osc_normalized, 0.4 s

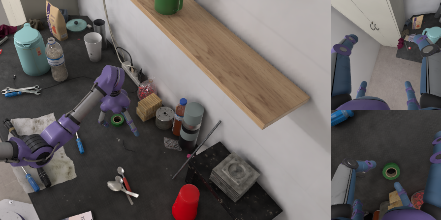R 679 -338 55, -1 0 -100, 100 -4 -1, 82, tips 0 -51 179, 146 0 158, 0 51 179, -139 0 163. L 319 555 711, 59 33 -73, 58 -81 10, 195, tips 0 110 179, 110 0 179, 0 -110 179, -110 0 179. Camera 69 -1024 1268, 52 35 -78, 63 -77 7

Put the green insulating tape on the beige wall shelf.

[0.106, 0.042, -0.002, 0.000, -0.008, 0.214, 0.15, 0.000, 0.000, 0.000, 0.000, 0.000, 0.000, 0.000, 0.000, 0.000, -0.010, 0.000, -0.006, 0.000, 0.000, 0.000, 0.000, 0.000, 0.000, -1.00, 0.000, 0.000, 0.000, 0.000, 0.000, 0.000, 0.000, 0.000, 0.000, 0.000, 0.000, 0.000]
